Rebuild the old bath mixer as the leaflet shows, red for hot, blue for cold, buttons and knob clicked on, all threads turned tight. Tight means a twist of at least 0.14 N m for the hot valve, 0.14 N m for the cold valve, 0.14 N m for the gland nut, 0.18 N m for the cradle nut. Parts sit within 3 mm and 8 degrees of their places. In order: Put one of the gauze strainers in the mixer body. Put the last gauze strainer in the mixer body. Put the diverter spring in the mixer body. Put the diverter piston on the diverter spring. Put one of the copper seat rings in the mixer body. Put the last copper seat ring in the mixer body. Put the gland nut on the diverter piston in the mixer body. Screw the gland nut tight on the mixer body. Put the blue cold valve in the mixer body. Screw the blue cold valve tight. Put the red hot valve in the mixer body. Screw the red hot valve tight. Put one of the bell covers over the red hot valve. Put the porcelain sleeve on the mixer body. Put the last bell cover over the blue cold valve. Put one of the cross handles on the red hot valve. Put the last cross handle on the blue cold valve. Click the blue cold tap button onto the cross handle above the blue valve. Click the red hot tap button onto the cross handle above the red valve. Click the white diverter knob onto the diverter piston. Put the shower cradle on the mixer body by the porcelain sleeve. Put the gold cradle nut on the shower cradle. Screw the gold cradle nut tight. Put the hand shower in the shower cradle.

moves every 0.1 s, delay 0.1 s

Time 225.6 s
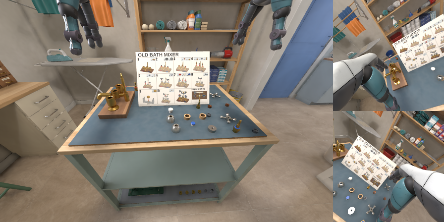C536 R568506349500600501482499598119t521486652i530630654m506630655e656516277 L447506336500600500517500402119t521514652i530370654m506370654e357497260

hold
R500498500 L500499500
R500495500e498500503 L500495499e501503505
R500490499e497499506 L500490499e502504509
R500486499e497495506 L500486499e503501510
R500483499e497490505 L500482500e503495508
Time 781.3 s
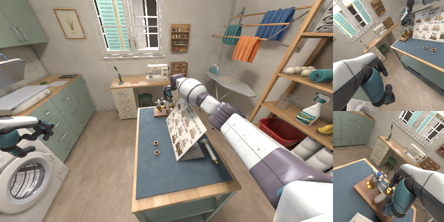C536 R505628468501600500452501588018t524530633i526584635m509554591e566579344 L376590318500600500487500401017t524468633i525415635m508446593e331545186

R499501500499476501500t500510500i501495500
R499500500500487501500t500508500i501495500
R500500500500505500500t500499498i500499499
R501500501500521500500t501503497i501495497m500500497
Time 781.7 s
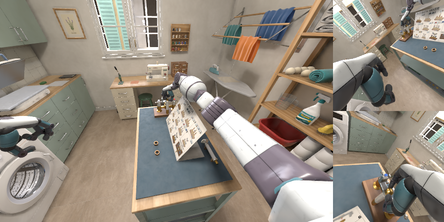C536 R504628468501600500426501568010t524536634i526578635m509554593e558574346 L376590318500600500487500401017t524468633i525415635m508446593e331545186

R501500500500531500500t501508495i502490495m500499496e529513495
R501499499500534500500t502512495i502489495
R500499499501535500500t502513495i502488495m500500496
R500499499501537500500t501514495m500500496
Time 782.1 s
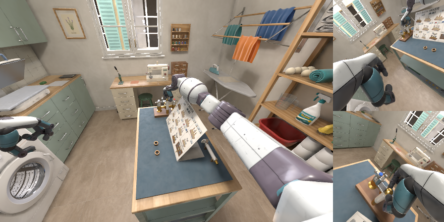C536 R505628468501600499455501589009t524536633i527576634m509553589e567578343 L376590318501600500487500401017t524468633i525415635m508446593e331545186

R500499498500541500500i502488495m500500496
R500499498500545499500m500500496
R500500499500536499500m500500496e478494504
R499500500500520499500
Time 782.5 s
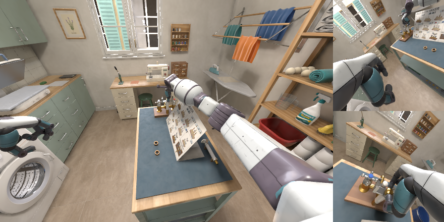C536 R505628467500600500510501600008t524536633i527576635m509553584e565580343 L376590318501600500487500401017t524468633i525415635m508446593e331545186

R500500500500507499500m500501497
R500500500499502499500
hold
Rt503513494m500501498
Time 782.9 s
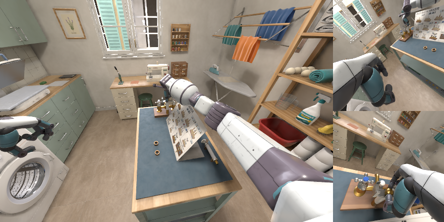C536 R505628467500600500528500596009t523536633i527576635m509554580e561578344 L376589318501600500487500401017t524468633i525415635m508446593e331545186

hold
Rt502509496i501492496m500501499
R500500500500499500500t500502499i500498499m500500501
R500500500500498500500t499500500i500501500m500499501
